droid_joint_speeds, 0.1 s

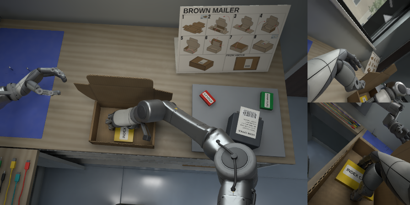R joints 65 29 -94 62 -53 35 108, 610 17 879, 0 0 -100, 1 100 0, 87, tips 10 -2 134, 25 102 136, 7 102 135, -12 103 131. L joints 31 36 -8 66 117 -62 5, 715 249 1051, -16 -98 -14, -99 16 0, 42, tips 14 -22 134, 25 -80 135, 6 -80 135, -11 -80 131. Torso joints 873. Base. Camera 378 -117 1882, 33 2 -94, 6 -100 0

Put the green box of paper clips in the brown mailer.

[0.02, 0.02, 0.00, 0.03, 0.00, 0.00, 0.02, 0.15, 0.000, 0.000, 0.000, 0.000, 0.000, 0.000, 0.000, 0.000, 0.000, 0.000, 0.000, 0.000, 0.00, 0.00, 0.00, 0.00, 0.00, 0.00, 0.00, 0.60, 0.000, 0.000, 0.000, 0.000, 0.000, 0.000, 0.000, 0.000, 0.000, 0.000, 0.000, 0.000, 0.000, 0.000, 0.000, 0.00]
